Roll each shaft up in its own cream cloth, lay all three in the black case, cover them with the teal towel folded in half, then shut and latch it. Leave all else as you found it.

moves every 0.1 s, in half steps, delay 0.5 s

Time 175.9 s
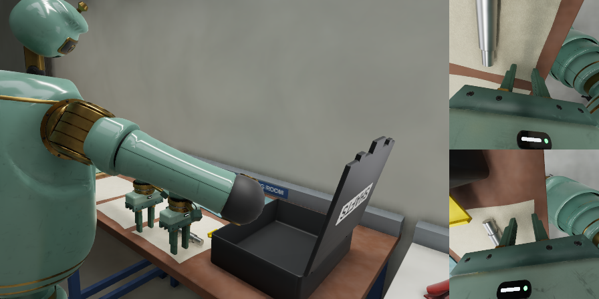C514 R473623445500600500435500424031e508556384 L441624474500600500435500424032e387568523

hold
hold
hold
hold
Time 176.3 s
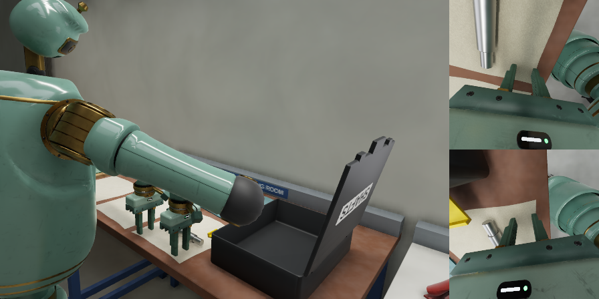C514 R473625446500600500435500424031e508557384 L441625474500600500435500424032e387570523

R500502500 L500502500
R500504500 L500504500
R500504500 L499504497
R498504499 L498504499
R498504499 L500506500
R500504500 L500506500500500500497
hold
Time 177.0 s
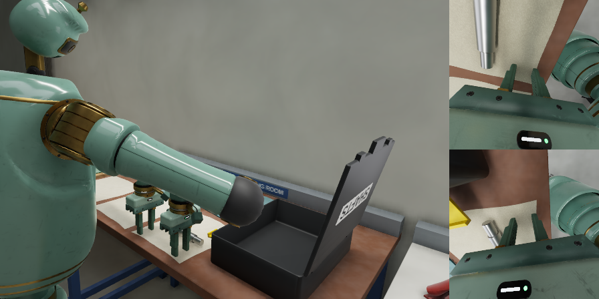C514 R473626446500600500435500424031e508557384 L441625474500600500435500424032e387570523

R500500500500500500497
hold
hold
hold
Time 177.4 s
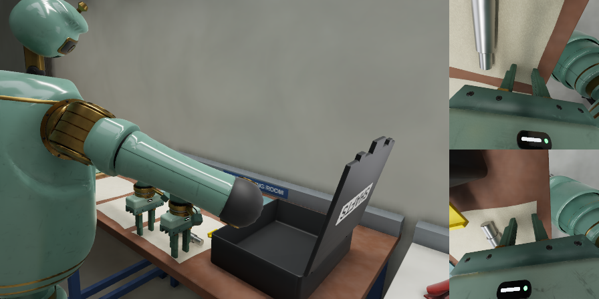C514 R473627446500600500435500424031e508558384 L441626474500600500435500424032e387571522

hold
hold
R501502498500500500503 L499504502
R501504498
R500504500500500500497
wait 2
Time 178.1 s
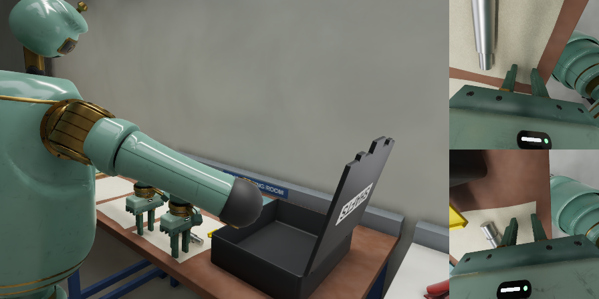C514 R473627446500600500435500424028e508558384 L441626474500600500435500424029e387571522

R502504501500500500497 L499504502502500501496
R504504502 L501504503
R503504504500500500494 L504504505500500500495
R504504505 L503504506
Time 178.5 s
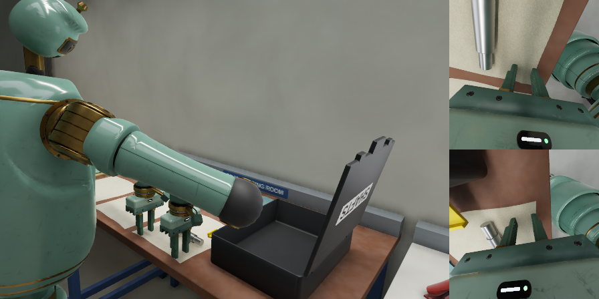C514 R473627446500600500435500424028e508558384 L441626474500600500435500424029e387571522

R504504505500500500495 L503504506501500498495
R506504505 L503504506
R506504505500502500493 L503504506502500501492
R506504505 L505504507
